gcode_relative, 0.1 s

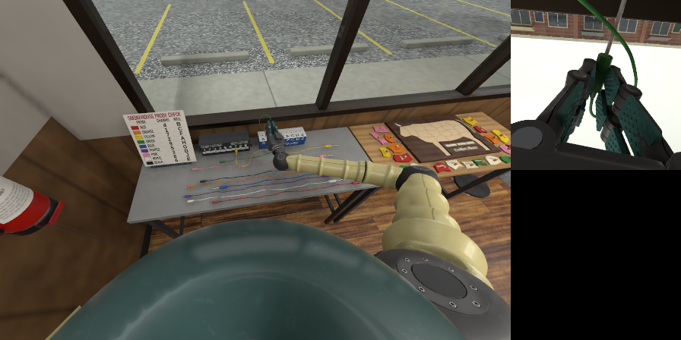R 818 -156 213, 99 10 5, -11 97 22, 12. Base. Head -6 55. Camera 121 -8 827, 57 -6 -82, -10 -99 0

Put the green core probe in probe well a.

G91 G1 X11.3 Y7.9 Z-0.3 A-2.9 B0.1 C-1.0 S0.3
